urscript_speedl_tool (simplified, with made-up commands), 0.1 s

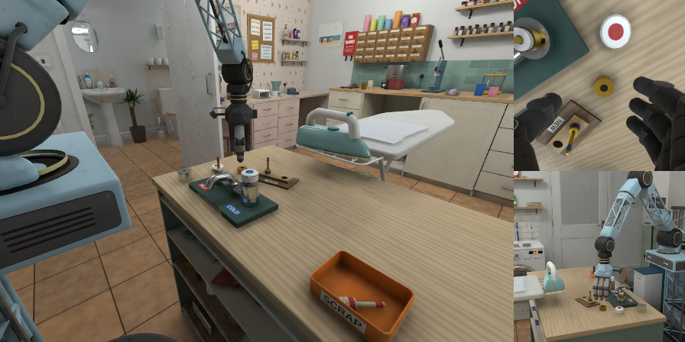R -65 288 854, 0 100 0, -6 0 100, 91, tips 0 -63 176, 30 52 179, 0 51 178, -30 52 178. Camera 386, 0 40 92, 100 1 0

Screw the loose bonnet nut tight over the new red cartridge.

speedl(in_tool([-0.011, 0.011, 0.052, 0.07, 0.01, -0.15]), a=5)
rq_move(122)
set_thumb([0.000, 0.024, -0.001])
set_index([0.000, 0.000, 0.000])
set_middle([0.000, 0.000, 0.000])
set_ring([0.000, 0.000, 0.000])
